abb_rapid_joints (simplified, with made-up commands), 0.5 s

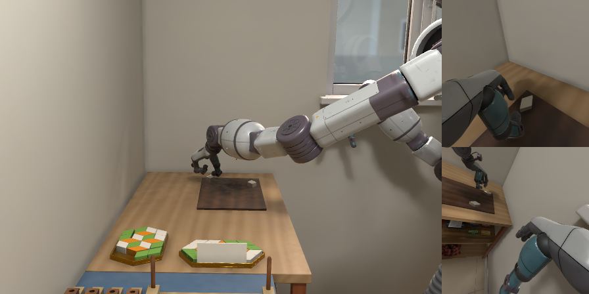R joints 15 26 6 132 24 -98 13, 528 -315 1003, 0 -1 -100, 100 0 0, 119, tips 21 -14 152, 30 130 154, 6 130 155. L joints 66 14 -53 49 46 -44 38, 947 43 864, 2 -38 -92, -100 -8 1, 19, tips 24 -31 133, 25 -86 135, 9 -55 92. Torso joints 554. Base. Camera -196 1636 1384, 55 -81 -20, -83 -56 1
T_ROB_R: MoveAbsJ [14.6,25.5,5.6,132.4,24.4,-98.3,12.8], v10, fine, tool0;
T_ROB_R: g_MoveTo 119.0;
T_ROB_R: Set_thumb [21.3,-13.6,151.9];
T_ROB_R: Set_index [29.9,129.6,153.6];
T_ROB_R: Set_middle [5.8,130.3,154.5];
T_ROB_L: MoveAbsJ [65.8,14.2,-53.4,49.0,46.1,-43.9,38.4], v10, fine, tool0;
T_ROB_L: g_MoveTo 19.4;
T_ROB_L: Set_thumb [24.4,-30.6,133.1];
T_ROB_L: Set_index [25.2,-86.2,135.0];
T_ROB_L: Set_middle [8.9,-54.5,92.5];
Set_torso [554.0];
Set_base [0.0,0.0,0.0];

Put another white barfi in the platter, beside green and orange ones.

T_ROB_R: MoveAbsJ [14.6,25.5,5.7,132.4,24.5,-98.2,12.8], v10, fine, tool0;
T_ROB_R: Set_thumb [21.2,-13.5,151.9];
T_ROB_L: MoveAbsJ [68.2,7.9,-53.2,39.2,47.2,-40.9,34.2], v100, fine, tool0;
T_ROB_L: Set_thumb [24.5,-30.4,133.0];
T_ROB_L: Set_index [24.9,-86.2,134.9];
T_ROB_L: Set_middle [8.9,-54.5,92.6];
Set_base [-0.1,0.0,0.0];
